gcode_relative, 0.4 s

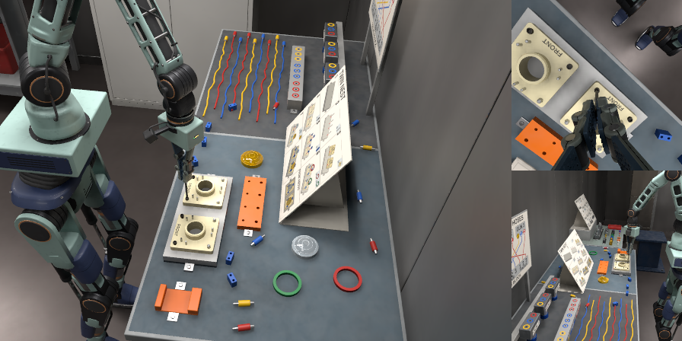R 362 -50 141, 0 -1 -100, -84 54 0, 4. Base. Camera 589 -889 1001, -4 71 -70, 99 9 4

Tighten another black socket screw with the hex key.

G91 G1 X1.0 Y0.4 Z-0.3 A0.3 B0.3 C51.2 S0.0
